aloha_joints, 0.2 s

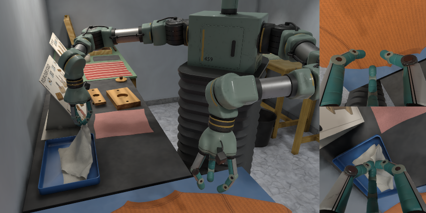R joints 80 69 -87 99 -126 101 103, 457 -433 111, 0 0 -100, 22 97 0, 0, tips 0 -5 148, 8 8 147, -7 3 147. L joints 89 29 -94 87 -127 94 -9, 592 142 141, 17 -3 -99, 76 -64 15, 36, tips 0 26 147, 23 -13 147, -23 -13 147. Torso joints 366. Base. Camera 1129 288 607, -80 -43 -42, -47 88 -1
[1.550, 0.508, -1.648, 1.516, -2.210, 1.634, -0.155, 0.26, 0.000, 0.026, 0.147, 0.023, -0.013, 0.147, -0.023, -0.013, 0.147, 1.388, 1.200, -1.520, 1.733, -2.207, 1.755, 1.791, 0.00, 0.000, -0.005, 0.148, 0.008, 0.008, 0.147, -0.007, 0.003, 0.147, 0.366, 0.000, 0.000, 0.000]

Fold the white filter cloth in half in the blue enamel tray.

[1.550, 0.507, -1.648, 1.516, -2.210, 1.634, -0.155, 0.26, 0.000, 0.027, 0.147, 0.022, -0.013, 0.147, -0.022, -0.013, 0.147, 1.374, 1.243, -1.510, 1.874, -2.220, 1.768, 1.882, 0.02, 0.000, 0.009, 0.139, -0.007, -0.004, 0.136, 0.010, -0.006, 0.136, 0.366, 0.000, 0.000, 0.000]
